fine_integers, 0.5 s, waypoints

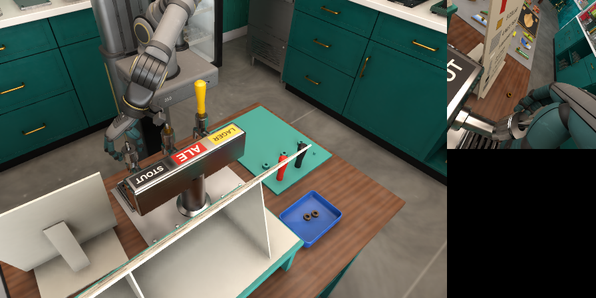R 419 -295 207, 3 12 -99, -33 -94 -12, 38, tips 12 13 104, 20 63 105, 5 63 106. Base. Camera 968 -458 747, -54 46 -71, 63 77 2
41875,-29550,20725,-29749,5025,-86,3804,1164,1281,10447,2015,6350,10542,534,6341,10575,0,0,0

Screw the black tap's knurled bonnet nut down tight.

42090,-29437,20615,-25374,-13171,2089,4584,1273,1003,10446,2008,6840,10538,533,6877,10569,3,2,1
